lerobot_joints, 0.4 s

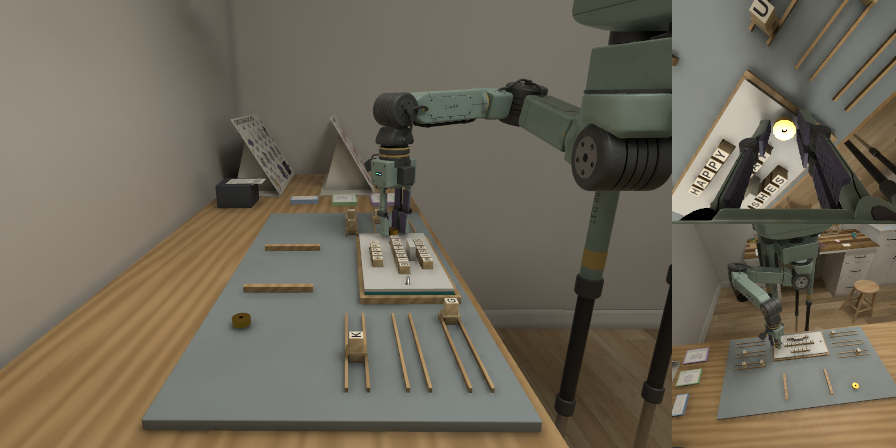R joints 104 101 -84 124 -77 88 86, 525 -254 62, 0 0 -100, -91 -42 0, 34. Torso joints 616. Base. Camera 811 582 340, -18 -94 -30, -98 19 -2
{"j1.pos": 103.9, "j2.pos": 101.5, "j3.pos": -84.0, "j4.pos": 124.3, "j5.pos": -77.1, "j6.pos": 88.4, "j7.pos": 86.3, "grip.pos": 28, "t1.pos": 615.8, "forward.pos": 0.0, "left.pos": 0.0, "turn_left.pos": 0.0}

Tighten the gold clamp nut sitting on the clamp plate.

{"j1.pos": 103.3, "j2.pos": 97.5, "j3.pos": -82.1, "j4.pos": 124.3, "j5.pos": -79.2, "j6.pos": 92.2, "j7.pos": 34.2, "grip.pos": 28, "t1.pos": 615.8, "forward.pos": -0.2, "left.pos": 0.1, "turn_left.pos": 0.0}
